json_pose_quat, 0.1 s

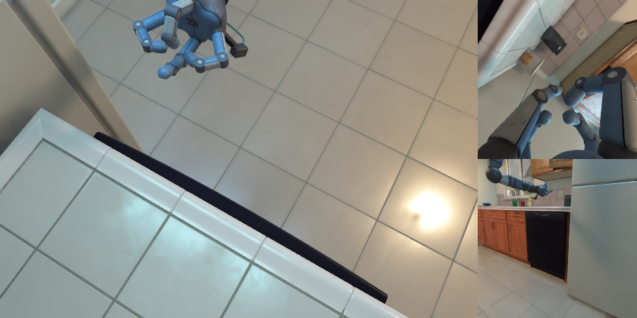R 422 62 1056, 97 26 0, 0 0 100, 7, tips 0 0 147, 23 0 108, 0 23 108, -23 0 108. Base. Camera 609 357 1562, -27 -23 -94, -63 78 -1
{"arm": {"position": [0.422, 0.062, 1.056], "rotation": [0.432, 0.429, 0.561, 0.560], "gripper": 0.007, "thumb": [0.000, 0.000, 0.147], "index": [0.023, 0.000, 0.108], "middle": [0.000, 0.023, 0.108], "ring": [-0.023, 0.000, 0.108]}, "base": [0.000, 0.000, 0.000]}

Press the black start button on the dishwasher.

{"arm": {"rotation": [0.433, 0.430, 0.561, 0.560], "thumb": [0.000, 0.000, 0.146], "middle": [0.000, 0.023, 0.109], "ring": [-0.023, 0.000, 0.109]}, "base": [0.006, 0.056, -0.080]}
